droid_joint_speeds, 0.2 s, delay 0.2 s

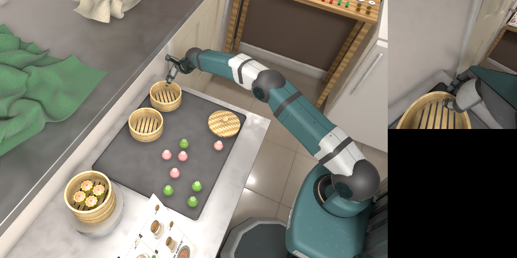R joints 22 72 45 31 57, 806 -256 64, 33 41 -85, 39 -88 -28, 21, tips 15 29 125, 21 64 125, 4 65 125. Torso joints 691. Base. Camera 300 545 1016, 24 -54 -81, -87 -49 7

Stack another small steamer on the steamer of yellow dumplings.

[0.00, 0.02, -0.03, 0.01, 0.00, 0.79, 0.000, 0.000, 0.000, 0.000, 0.000, 0.000, 0.000, 0.000, 0.000, 0.000, 0.000, 0.000, 0.00]
